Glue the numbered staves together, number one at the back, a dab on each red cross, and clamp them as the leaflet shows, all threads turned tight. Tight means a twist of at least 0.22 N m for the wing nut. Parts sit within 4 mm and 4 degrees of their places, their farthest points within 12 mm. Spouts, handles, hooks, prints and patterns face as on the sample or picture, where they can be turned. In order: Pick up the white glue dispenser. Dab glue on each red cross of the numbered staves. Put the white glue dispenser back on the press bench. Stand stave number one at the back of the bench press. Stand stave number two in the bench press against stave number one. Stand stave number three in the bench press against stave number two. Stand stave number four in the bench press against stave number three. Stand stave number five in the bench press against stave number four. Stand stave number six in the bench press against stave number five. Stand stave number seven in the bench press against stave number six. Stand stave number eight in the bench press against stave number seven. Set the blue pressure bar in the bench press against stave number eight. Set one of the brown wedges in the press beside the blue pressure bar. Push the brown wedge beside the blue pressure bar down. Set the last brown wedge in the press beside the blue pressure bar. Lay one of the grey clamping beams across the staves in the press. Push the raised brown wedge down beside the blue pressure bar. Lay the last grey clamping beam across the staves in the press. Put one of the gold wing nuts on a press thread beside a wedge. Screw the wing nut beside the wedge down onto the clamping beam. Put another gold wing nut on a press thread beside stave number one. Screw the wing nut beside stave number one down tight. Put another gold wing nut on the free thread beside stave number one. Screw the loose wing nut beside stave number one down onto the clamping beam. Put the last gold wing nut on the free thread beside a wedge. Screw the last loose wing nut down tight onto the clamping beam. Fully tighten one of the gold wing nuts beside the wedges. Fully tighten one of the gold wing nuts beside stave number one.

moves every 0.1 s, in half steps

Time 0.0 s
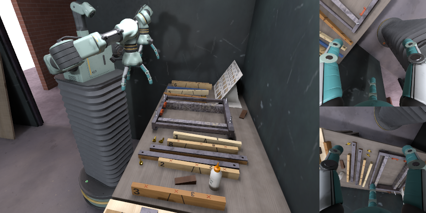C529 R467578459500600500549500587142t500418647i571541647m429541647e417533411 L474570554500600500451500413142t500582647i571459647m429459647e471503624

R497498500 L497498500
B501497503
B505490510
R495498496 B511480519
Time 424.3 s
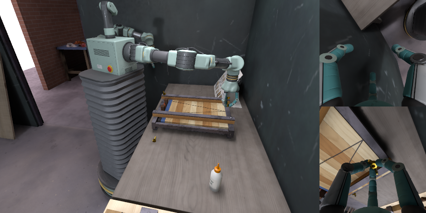C529 R597625480500600501516501401012t500487646i514508646m488507646e529553462 L485611667519597514472519406100t500558647i551471646m450471647e407536672

R506522400498472499500
R502518432498480499500e508514503
R499510467
R499500492500496500500
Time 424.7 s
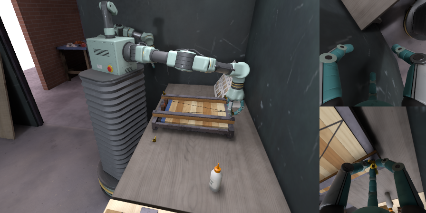C529 R598629465500600500530500404012t500487646i514508646m489507646e529554461 L485611667519597514472519406100t500558647i551471646m450471647e407536672

hold
hold
R496506499
R494514498500502500500
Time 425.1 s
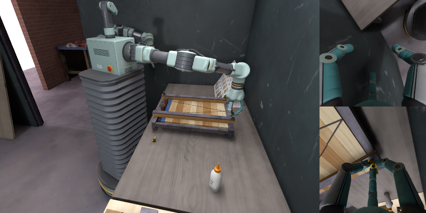C529 R598630465500600500530500405012t500487646i514508646m489507646e529554462 L485611667519597514472519406100t500558647i551471646m450471647e407536672

R494514498
R494506501
R496504499
R497506500
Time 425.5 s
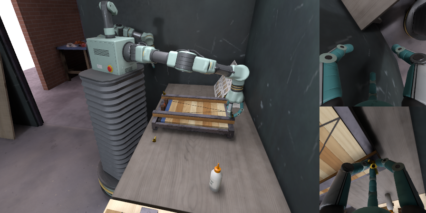C529 R598632465499600500529500404012t500487646i514508646m489507646e529555462 L485611667519597514472519406100t500558647i551471646m450471647e407536672

R497506500t499512494i483492491m516492491
R497508500500506500500
R497508500500536500500
R497506500500570500500
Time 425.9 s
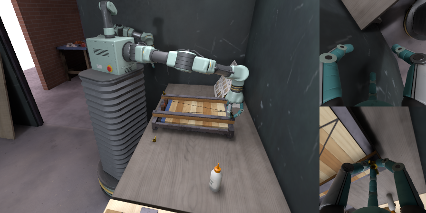C529 R598633465500600500522500402012t500488645i514509646m489508646e530555462 L485611667519597514472519406100t500558647i551471646m450471647e407536672

R497506500500594500500
R498506499500602500500e506510502
R500506497500602500500t499510495m514491491
R500504497500594500500
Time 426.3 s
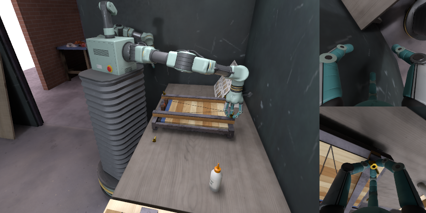C529 R598633466500600501461501408012t500487646i513509646m489507646e530556462 L485612667519597514472519406100t500558647i551471646m450471647e407536672

R498502496499564502500
Rt499512494
hold
hold
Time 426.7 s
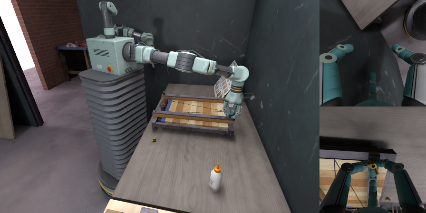C529 R598634466499600500437500422013t500486646i513509646m489507646e530556462 L485611667519597514472519406100t500558647i551471646m450471647e407536672

Rt499509495i488492493m511494494
Rt500503499i496497498m504498498
Rt500499500i501500500m499500500
Rt500498500i502501500m498501500
Rt500497500i502502500m497502500
Rt500496500i503502500m497503500
Rt500486500i510506500m488507500
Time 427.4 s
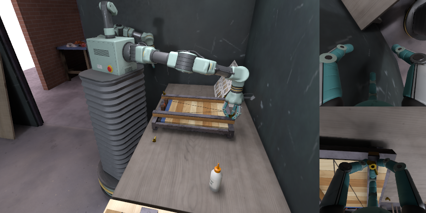C529 R598634466499600500437500422021t500482646i516511646m485509646e530556462 L485611667519597514472519406100t500558647i551471646m450471647e407536672

Rt500482500i511505500m484509500
Rt500485500m488506501
Rt500495500m495503501
R496494499t500501500
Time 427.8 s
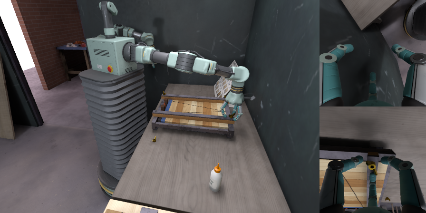C529 R598634465499600500437500422048t500466646i526516646m472516647e530556462 L485611667519597514472519406100t500558647i551471646m450471647e407536672

R489486492t500503500m501499500
R482480484
R483482485
R490490493501500498500
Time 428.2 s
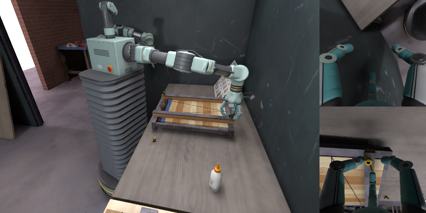C529 R596632463499600500437500422046t500468646i526516646m473515647e528555460 L485611667519597514472519406100t500558647i551471646m450471647e407536672

hold
Rt500501500
hold
R503496492500498500500
R514496478498494499500t500501500
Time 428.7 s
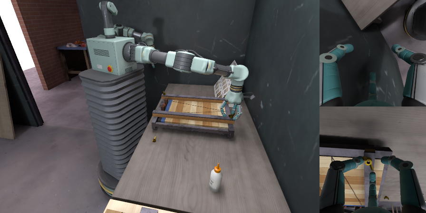C529 R596632463500600501438500422046t500469647i526516646m473515647e527555460 L485611667519597514472519406100t500558647i551471646m450471647e407536672

R514498463498490499500
R504498454500490500500
R486498455500490500500e495508494
R469496465500490500500
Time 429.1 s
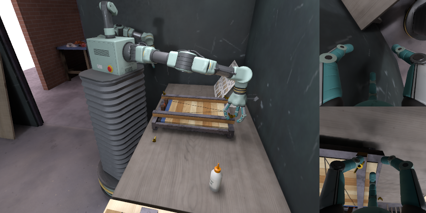C529 R598632456500600500443500418047t500467647i526516646m473515647e529556461 L485612667519597514472519406100t500558647i551471646m450471647e407536672

R457496481500488500500t500503499
R454496499500488500500
R460496518500488500500t500504499
R471496533500488500500
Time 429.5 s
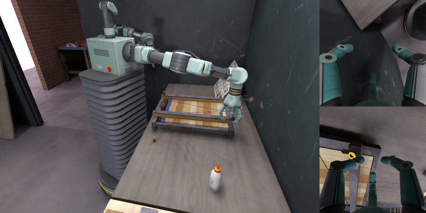C529 R591632454500600500449500414045t500470646i526516646m473515647e522554455 L485611667519597514472519406100t500558647i551471646m450471647e407536672

R487498542500488500500
R504498542500488500500
R522498538500488500500t500497501
R536498529500488500500
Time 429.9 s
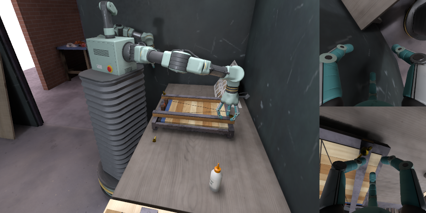C529 R590632461500600500456500410043t500474645i526516646m473515647e523553456 L485611667519597514472519406100t500558647i551471646m450471647e407536672

R543498512501488498500t500495501
R545498493501488498500t500494501
R537498473500488500500t500495501
R525496462500488500500t500496501
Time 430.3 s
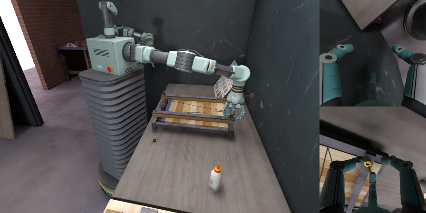C529 R599632462500600501463500407047t500468647i526516646m473515647e530555463 L485611667519597514472519406100t500558647i551471646m450471647e407536672

R509496454498488499500t500499501
R490496453498490499500
R474496461498490499500t500503500e483504483
R460496473500490500500t500505499
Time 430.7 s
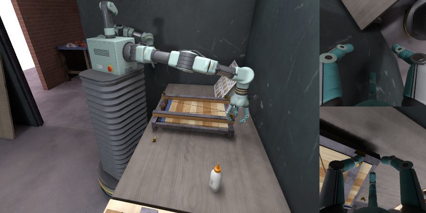C529 R599632454500600500470500405050t500464648i526516646m473515647e531556463 L485611667519597514472519406100t500558647i551471646m450471647e407536672

R456498493500488500500t500506499
R456496510500488500500t500506498
R466496527500488500500t500505498
R478496541500488500500
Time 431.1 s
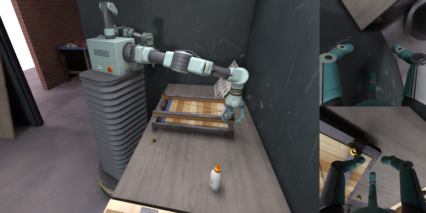C529 R592632454500600500477500403044t500471646i526516646m473515647e523554456 L485611667519597514472519406100t500558647i551471646m450471647e407536672

R499498546500488500500
R517498545500488500500t500498501
R532498534502488501500t500496502
R541498518502488501500t500494502
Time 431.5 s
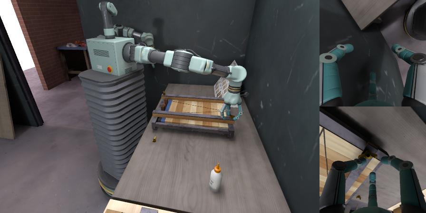C529 R594632461500600500485500401043t500474645i526516646m473515647e526554459 L485611667519597514472519406100t500558647i551471646m450471647e407537672

R543498502501488498500t500494502
R542498483500488497500t500495501
R529498467498488499500t500497501
R515496456500488500500
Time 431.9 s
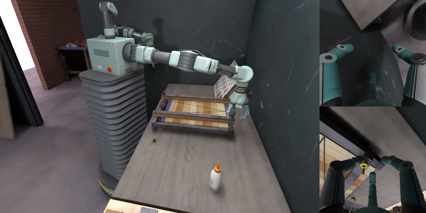C529 R602632460500600500493500400048t500466647i526516646m473515647e533556466 L485611667519597514472519406100t500558647i551471646m450471647e407536672

R497496453500490500500t500501500
R481496459498490499500t500503499
R467498471498490499500t500505498
R456496485500488500500t500506498e461492462
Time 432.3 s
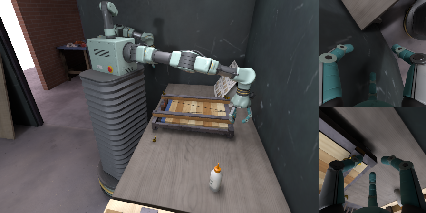C529 R600633453500600500500500400049t500465647i526516646m473515647e532556465 L485611667519597514472519406100t500558647i551471646m450471647e406536672

R455496504500488500500t500506498e461494462
R459496522500488500500t500504499
R473498537500488500500
R491498546500488500500t500499501
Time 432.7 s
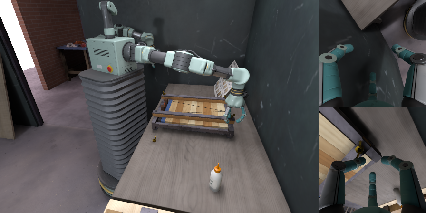C529 R594632455500600500508500400043t500473645i526516646m473515647e525554458 L485611667519597514472519406100t500558647i551471646m450471647e407536672

R510498547500488500500t500497501
R526498539500488500500t500496502
R537498524500488500500t500495502
R544498507500488500500t500495501
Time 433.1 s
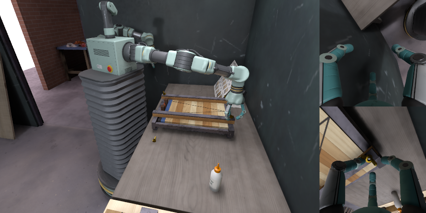C529 R597633462500600500516500401045t500471646i526516646m473515647e529554462 L485611667519597514472519406100t500558647i551471646m450471647e407536672

R544498490501488498500t500496501
R537496473501488498500
R521496461500490500500
R503496455500490500500
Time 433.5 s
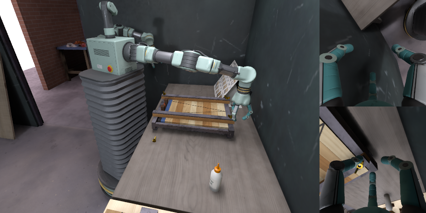C529 R605633459500600501524501403049t500465648i526516646m473515647e537557470 L485612667519597514472519406100t500558647i551471646m450471647e407536672

R485496457498488499500t500503499
R469496465498488499500t500505499
R457496481498488499500
R454496499500488500500t500505498
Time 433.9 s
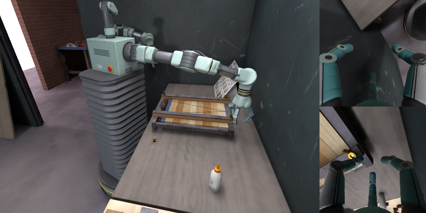C529 R602633453500600500531500405047t500468647i526516646m473515647e534556467 L485611667519597514472519406100t500558647i551471646m450471647e406536672

R457496515500488500500t500503499e461492459
R467496535500488500500e468494472
R484496545501488498500
R504498545500488500500t500497501
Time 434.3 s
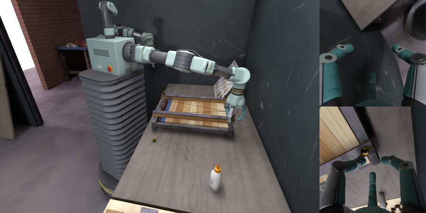C529 R596633457500600500538500408043t500473645i526516646m473515647e527554460 L485611667519597514472519406100t500558647i551471646m450471647e407536672

R512498538502490501500t500496501
R503500530t500495501
R493500517t500495501
Rt500496501
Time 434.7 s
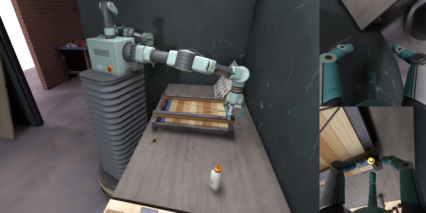C529 R597633463499600500542501409046t500470646i526516646m473515647e529554461 L486612667519597514472519406100t500558647i551471646m450471647e407536672

Rt500497501
Rt500500501
Rt500501500
R497496500 L497494500
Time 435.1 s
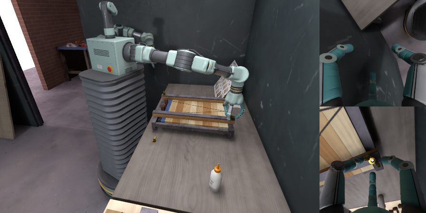C529 R596633463500600500542501409047t500468647i526516646m473515647e529554461 L485611667519597514472519406100t500558647i551471646m450471647e407536672

R497488500t500501499 L497478500
R497474500 L496462499
R497456498 L497466498
R497446498
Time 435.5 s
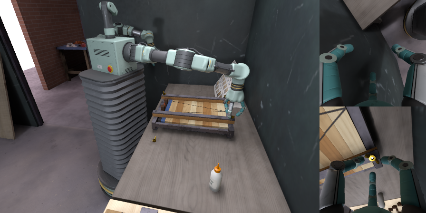C529 R597628463500600501542501409046t500469646i526516646m473515647e528553460 L485606667519597514472519406100t500558647i551471646m450471647e406533672

R496458499
R496478502 L497498500
hold
hold
